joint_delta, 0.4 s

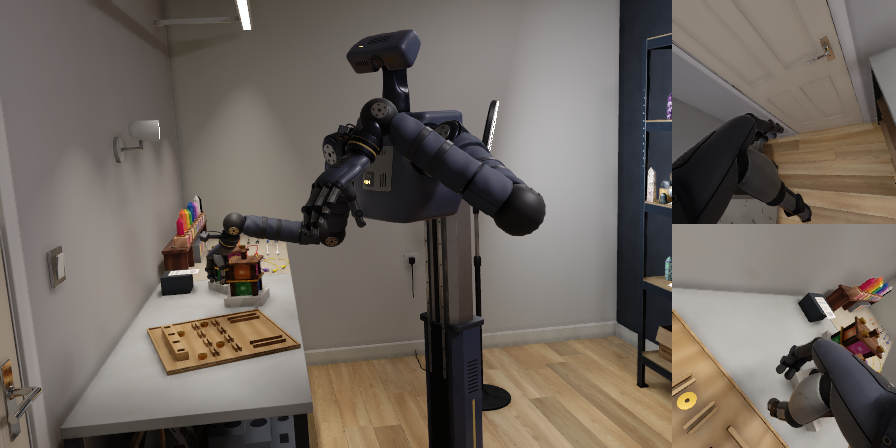R joints -14 31 34 99 3 -82 56, 332 -638 136, 0 -1 -100, 17 -99 1, 34, tips 15 22 124, 24 72 125, 6 72 125, -10 40 65, -21 39 59. L joints 40 63 -13 129 64 -100 40, 457 319 436, 0 0 -100, -100 0 0, 96, tips 15 12 123, 21 -106 124, 4 -106 125, -13 -107 122, -28 -104 102. Torso joints 910. Base. Camera 1071 1307 625, -52 -84 -16, -84 54 -6

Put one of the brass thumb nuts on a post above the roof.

R694432382361300365738501t500500500i500500500r500500500l500500499 L501500500499501499500500 B500500500
